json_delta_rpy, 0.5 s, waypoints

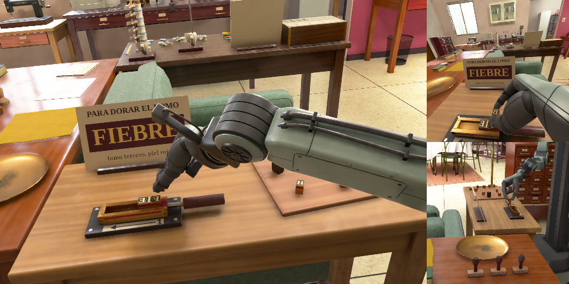R 500 464 858, 19 61 -77, 96 -29 1, 6, tips 20 39 149, 21 72 150, 8 54 75, -13 51 68. Camera -24 452 1213, 86 -15 -49, -21 -98 -7

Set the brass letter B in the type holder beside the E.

{"arm": {"position": {"x": -6.7, "y": 56.3, "z": -6.5}, "rotation": {"roll": 0.8, "pitch": 0.2, "yaw": 6.4}, "grip": 0.00, "thumb": {"thumb_x": 1.0, "thumb_y": 9.5, "thumb_z": -2.3}, "index": {"index_x": 1.0, "index_y": -8.0, "index_z": -2.1}, "middle": {"middle_x": 0.0, "middle_y": 0.0, "middle_z": -0.1}, "ring": {"ring_x": 0.0, "ring_y": 0.0, "ring_z": -0.1}}}
